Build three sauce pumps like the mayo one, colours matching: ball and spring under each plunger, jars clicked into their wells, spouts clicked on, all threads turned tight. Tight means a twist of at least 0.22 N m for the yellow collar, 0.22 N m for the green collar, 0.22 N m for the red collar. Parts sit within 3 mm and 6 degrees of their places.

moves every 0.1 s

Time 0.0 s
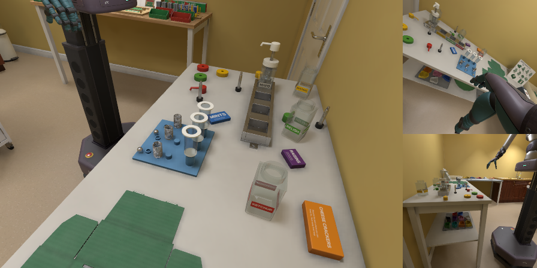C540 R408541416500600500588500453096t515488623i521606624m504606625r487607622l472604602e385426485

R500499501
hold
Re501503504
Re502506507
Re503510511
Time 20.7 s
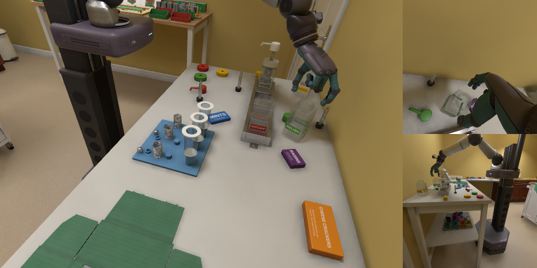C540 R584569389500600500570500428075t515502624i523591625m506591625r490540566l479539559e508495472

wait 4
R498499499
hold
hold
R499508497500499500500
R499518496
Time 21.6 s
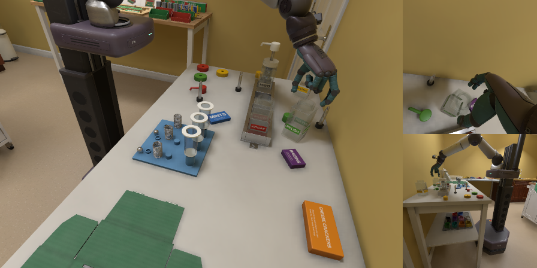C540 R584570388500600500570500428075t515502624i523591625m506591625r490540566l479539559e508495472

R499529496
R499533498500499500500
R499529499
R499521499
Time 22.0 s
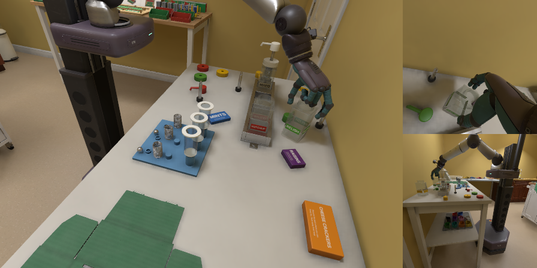C540 R584580388500600500571500429075t515502624i523591625m506591625r490540566l479539559e510499470

R499511499
hold
hold
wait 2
Rt500506500i500494500m500495500
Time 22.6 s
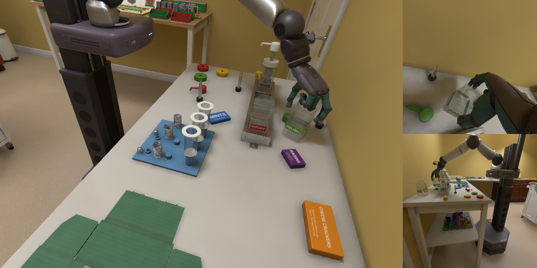C540 R584582388500600500571500429075t515502624i523591625m506591625r490540566l479539559e510501470

hold
Rt499506500i500494500m500495500
Rt499505500i500494500m500495500
Rt500505500i500494500m500495500
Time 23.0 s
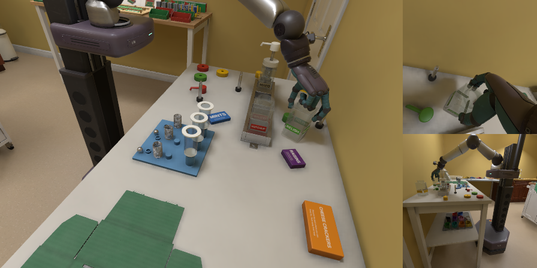C540 R584582388500600500571500429061t515508624i523584625m506585625r490540566l479539559e510501470

Rt500505500i500495500m500495500
Rt500504500i500499500m500495500
Rt500499500m500495500
Rt501510500i500495500m500496499
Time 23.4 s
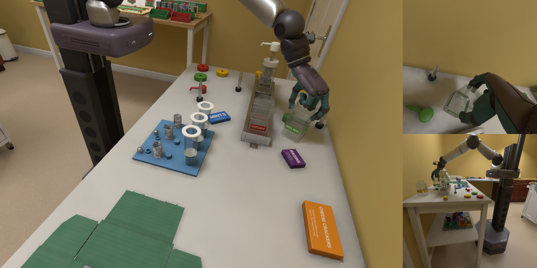C540 R584582388500600500571500429056t515510624i523581625m506580626r490540566l479539559e510501470

Rt502532494i499484498m500486496r500500498l500501498
Rt505551483i498475495m500478493r500500497l500500497
Rt505555478i498472493m499474491l501500497
R498495500t506555477i497470492m499472490r500500497l501501497
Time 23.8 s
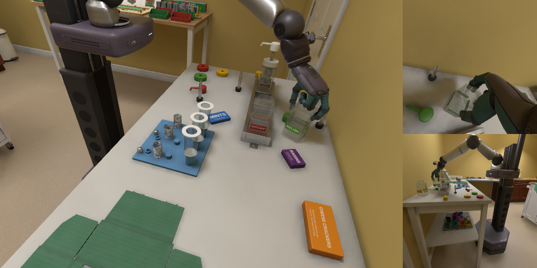C540 R584582388500600500571500429051t515514624i524580625m506580625r490540563l479539557e510501470

R498487500i497469492m499471490r500500497l501501498
R497473502500498501500l500500498
R494458506499496501500r500500497l500500498
R490446510499494502500
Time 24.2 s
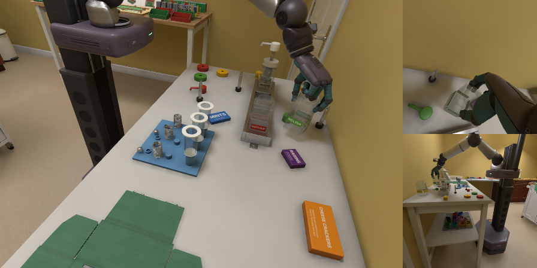C540 R584574389499600499572500431051t515514625i523580625m506580625r490540560l479540554e509497471

R487438514499492503500r500501497l500501498e483461512
R485435518499490504500e480458513
R483435520498488505500e477458513
R478442526498484506500t505554477r500501499l500501499
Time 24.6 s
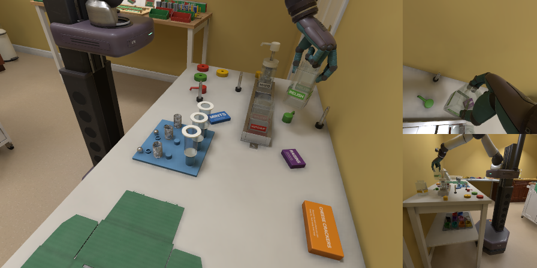C540 R579553394495600497580502440051t515514625i523580625m506580625r490541557l479541552e502484475

R472453534498480508500
R469479538498478510500
R471511536499479509500r499501499
R475538530499482508500
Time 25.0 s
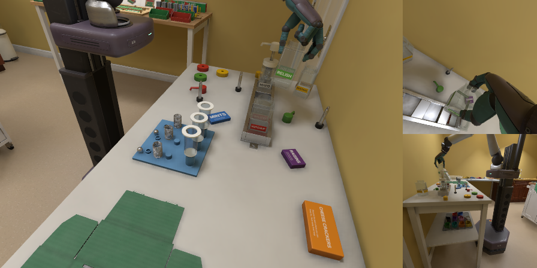C540 R570546404488599493590508457051t515514625i523580625m506580625r490542557l478541551e493472481

R479553526500485507500
R483553520500488506500
R488546514500492504500
R492535507e506505495
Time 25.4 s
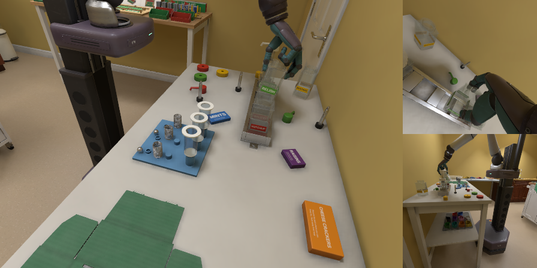C540 R564563411482598490595514471051t515514625i523580625m506580625r490542556l478541551e493473482

R496524502
R497514500
hold
hold
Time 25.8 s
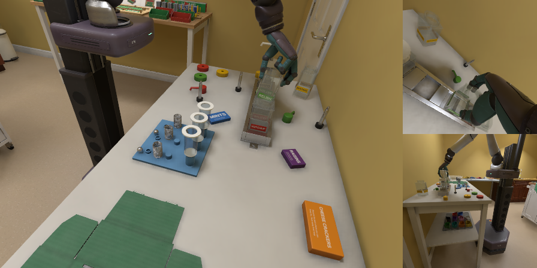C540 R563570412482598490595515472051t515514625i523580625m506580625r490542556l478541551e494474481

hold
hold
R499504499501499500500
R499508499502499500500
R499509499
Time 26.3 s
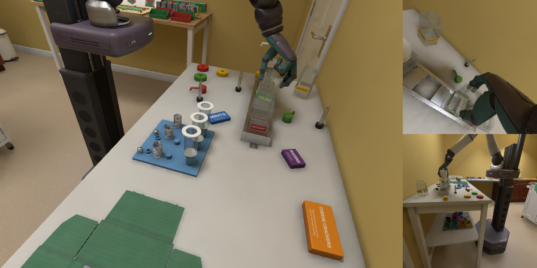C540 R563571412482598490595515473051t515514625i523580625m506580625r490542556l478541551e495474480

R499507501
R500504504
R502502507
R505501506
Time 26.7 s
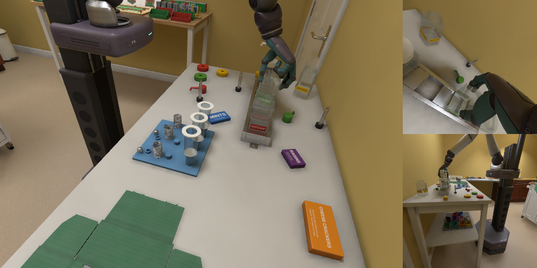C540 R564573413482598491595515473051t515514625i523580625m506580625r490542556l478541551e496475480

R507500503
R505502500
R502504499
R498505498502500497500
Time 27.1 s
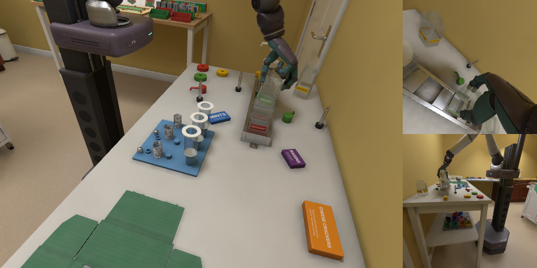C540 R566574414481598491595516473051t515514625i523580625m506580625r490542556l478541551e496476481

R494504496504500494500
R489504493505500491500
R485504491506500488500
R484505491506500487500
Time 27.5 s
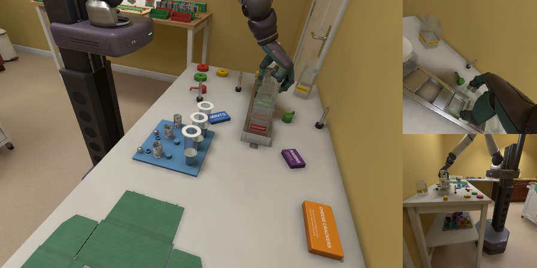C540 R563576412491600497596508474051t514513625i523579625m506580625r490542556l478541551e495472474

R484505491506500488500
R488503493504500492500e493487473
hold
hold
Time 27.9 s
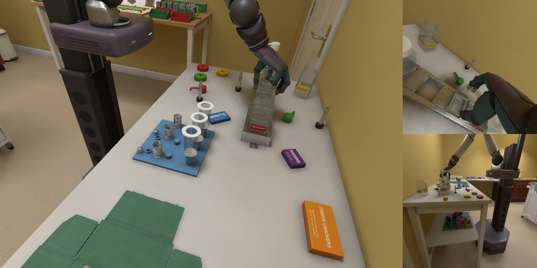C540 R560577410499600501597501474051t514513625i523579625m506580625r490542556l478541551e493466465

hold
hold
hold
R498506499
R498511499
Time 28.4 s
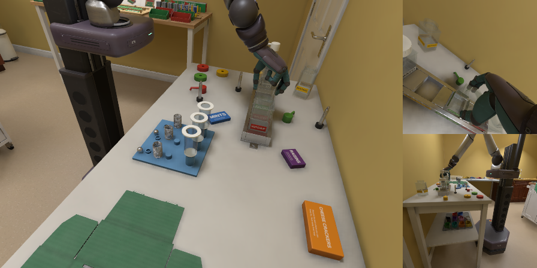C540 R560577410500600502597501474051t515513625i523579625m506580625r490542556l478541551e493466464

R498514500
R497513500
R496511500
R495511500
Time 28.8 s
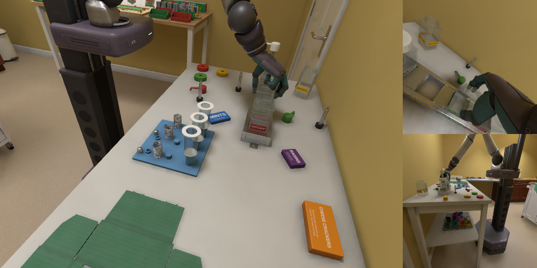C540 R560581410500600501597500474051t515514624i523579625m506580625r490542556l478541551e494468464

R495514500
R495517501
hold
R494516500
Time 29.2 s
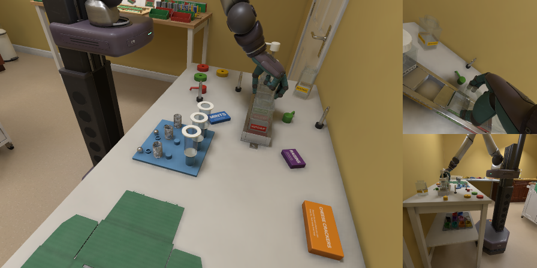C540 R560581410501600501597499474051t515514624i523580625m506580625r490542556l478541551e495468463

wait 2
R495511500
R496506499
R497501499
R498497499
